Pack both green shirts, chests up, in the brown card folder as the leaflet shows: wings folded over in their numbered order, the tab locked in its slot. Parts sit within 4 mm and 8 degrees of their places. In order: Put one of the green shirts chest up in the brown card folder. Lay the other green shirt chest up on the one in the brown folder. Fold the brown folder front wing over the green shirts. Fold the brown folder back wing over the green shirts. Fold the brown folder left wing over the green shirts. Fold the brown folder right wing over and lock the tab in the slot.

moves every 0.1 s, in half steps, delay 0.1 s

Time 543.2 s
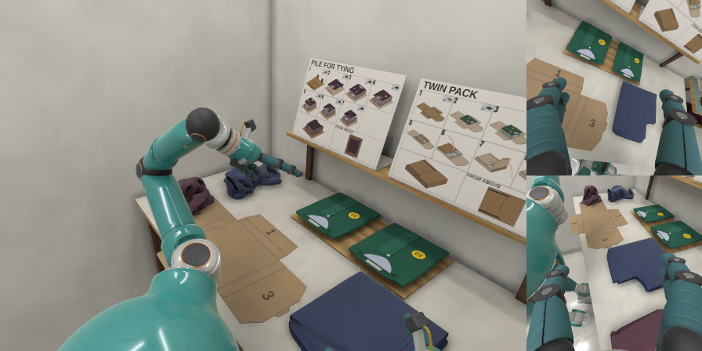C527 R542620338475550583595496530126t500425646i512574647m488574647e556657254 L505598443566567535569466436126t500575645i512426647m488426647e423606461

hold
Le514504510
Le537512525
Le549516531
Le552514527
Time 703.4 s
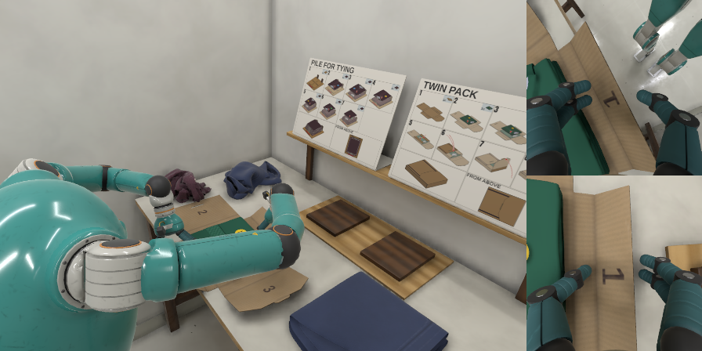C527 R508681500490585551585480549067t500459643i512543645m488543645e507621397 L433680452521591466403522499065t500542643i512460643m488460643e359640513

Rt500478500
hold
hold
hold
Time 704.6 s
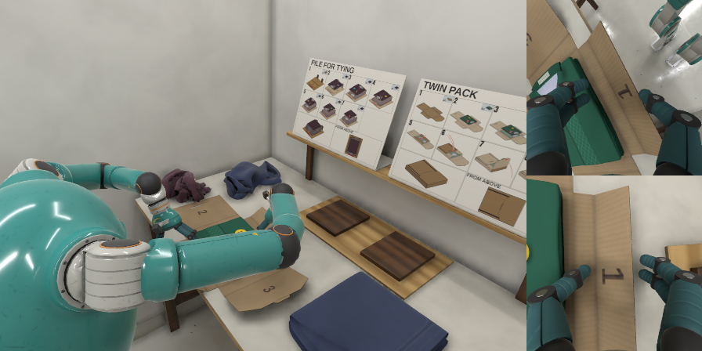C527 R508681500490585551585480549068t500458644i512543645m488543645e507621397 L437674454536590475408538502070t500544644i512457646m488457646e358638514

hold
hold
L505502504
Rt500479499 Lt500498500
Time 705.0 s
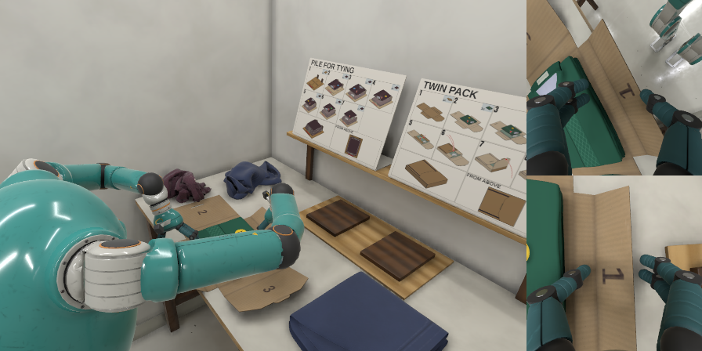C527 R508681500491585551585480549069t500458644i512543645m488543645e507621397 L437675454536590474407538502071t500546644i512457646m488457646e358638514

Lt500497500
L507502506500500500500
L512502510499500504500
L519498514496500507500t500496501
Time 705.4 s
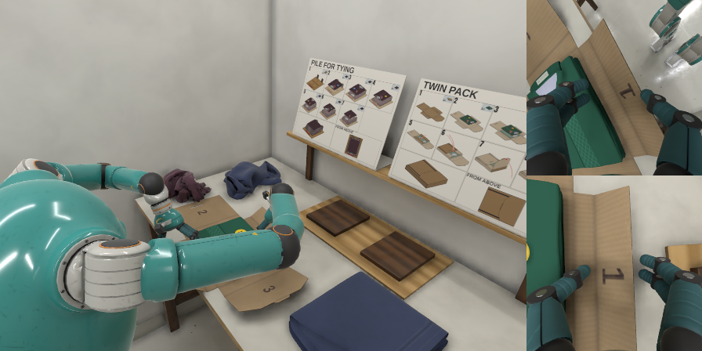C527 R508681500491585551584480549069t500457644i512543645m488543645e507621397 L438675455535590474407537502072t500546644i512457646m488457646e358638514

Rt500480500 L522496517492500512500t500495501
L527496520489500516500t500493501
L529496521488500520500t500493500
L533498524488500521500t500491500
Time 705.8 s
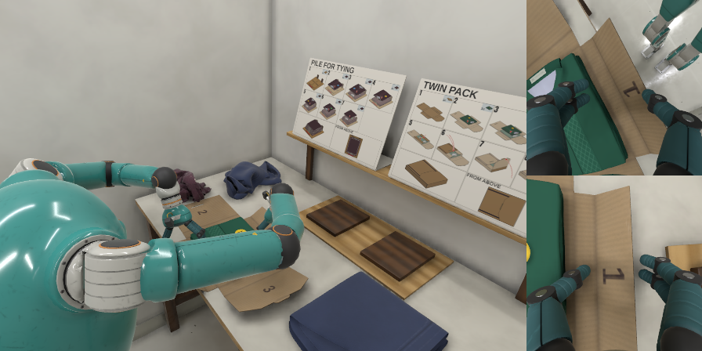C527 R508681499491585551585480549069t500457644i512543645m488543645e507621397 L441673456524591467403525499075t500549645i512457646m488457646e363636515

Rt500481500 L537502525487500523500t500490500
L536506527487502523500t500489499
L535510524488502521500t500487499
L524514519492502512500t500487499
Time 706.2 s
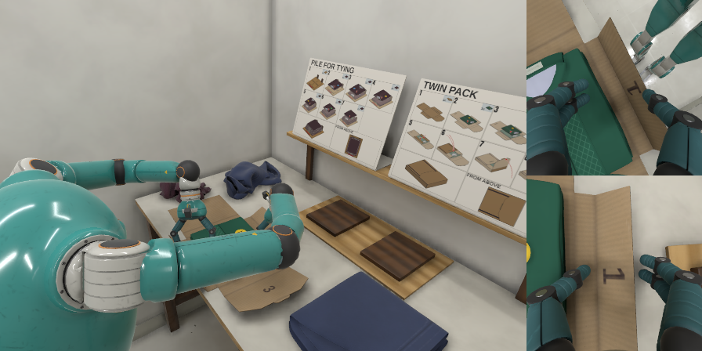C527 R508681499491585551585480549069t500457644i512543645m488543645e507621397 L447672460505590456400504497075t500549644i512457646m488457646e373634513

L510512509t500486499
L492508498508502486500
Rt500482500 L478504490513502475500t500487500
L470506483514500473500t500488500
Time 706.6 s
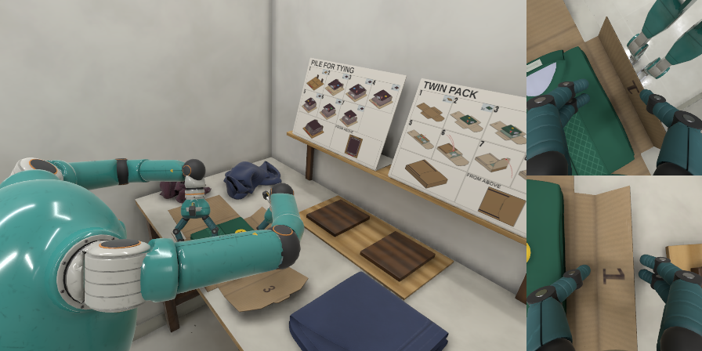C527 R508681499490585551585480550069t500457644i512543645m488543645e507621397 L446672460505590456400504498070t500544643i512457646m488457646e376633513

L467506478513500475500
L463508475509502482500
L462510474506502487500t500494500
L470518481502500492500t500499501
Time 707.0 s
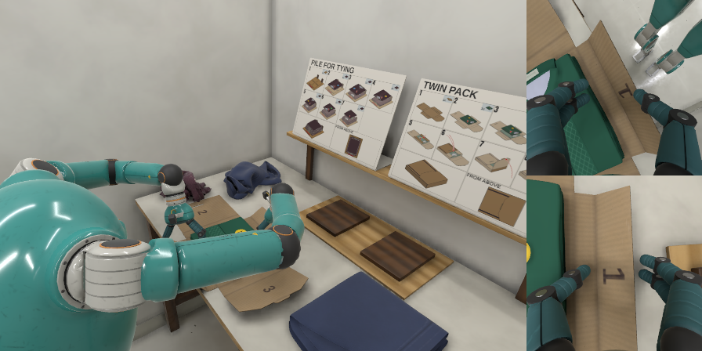C527 R508681499490585551584480550069t500457644i512543645m488543645e507621397 L439673455518592464402519499061t500535644i512457646m488457646e366634515

Rt500483500 L482524491501500496500t500507501
L494528498501500498500t500509501
L503528503t500508500
L505520504
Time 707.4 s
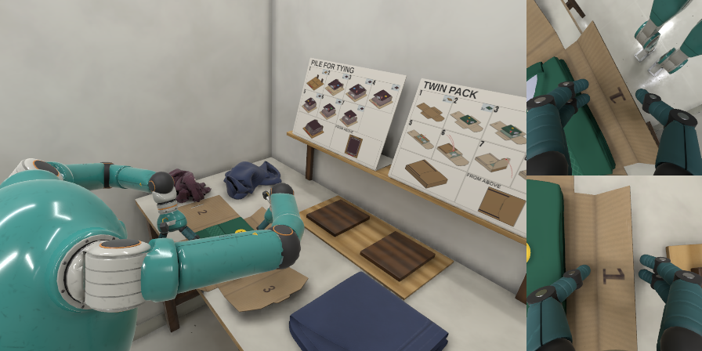C527 R508681499490585551584480550069t500457644i512543645m488543645e507621397 L436677453521592466403522499065t500539645i512457646m488457646e361637514

hold
Lt500501500
Rt500484501 L500500500
L501500502500498500500
L509502511498490499500
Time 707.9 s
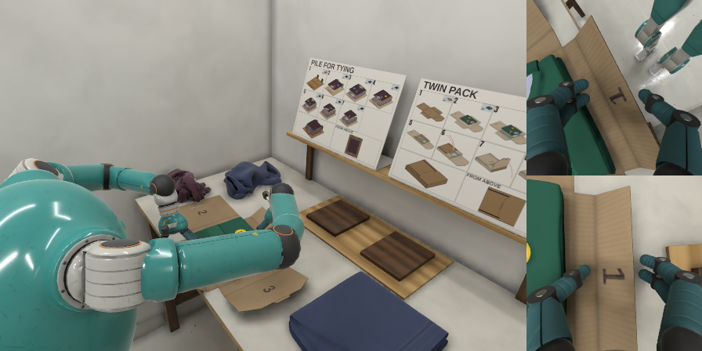C527 R508681499490585551584480550069t500457644i512543645m488543645e507621397 L436679454521591465403522499069t500544644i512457646m488457646e361638514

L516502517497482497500
L515496519495478496500
L513488518494478498500
L519474522495478496500
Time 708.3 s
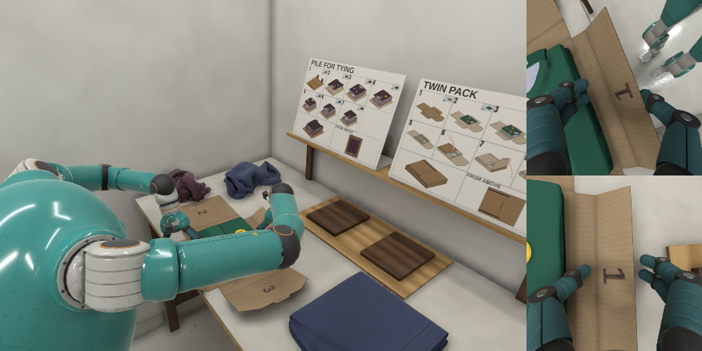C527 R508681499490586551584480550068t500458644i512543645m488543645e507621397 L438679456527590466404524488070t500544644i512457646m488457646e359639514

L526466526495478496500
L531466530495478496500
L532472532495480496500
Rt500484500 L536482533495480496500
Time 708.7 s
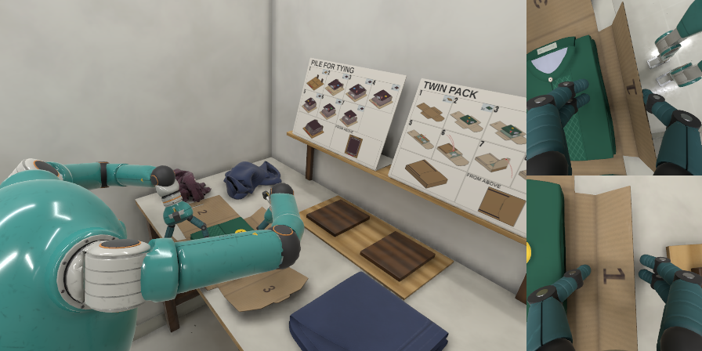C527 R508681499490586551584480550068t500458644i512543645m488543645e507621397 L443673461533588468407525473071t500545645i512457646m488457646e358637515

L536488533495478496500t500497499
L534496533497478497500
L531500530497480497500t500495499
L519502520496488499500t500494500
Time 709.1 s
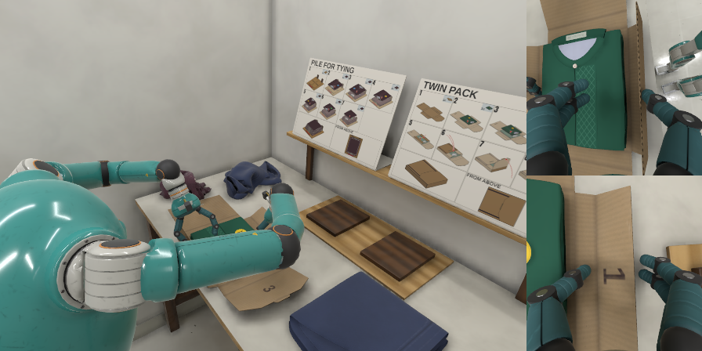C527 R508681499490586551584480550068t500458644i512543645m488543645e507621397 L450669467541586470414526457073t500547644i512457646m488457646e359636515

Lt500494500
Lt500493500
hold
hold
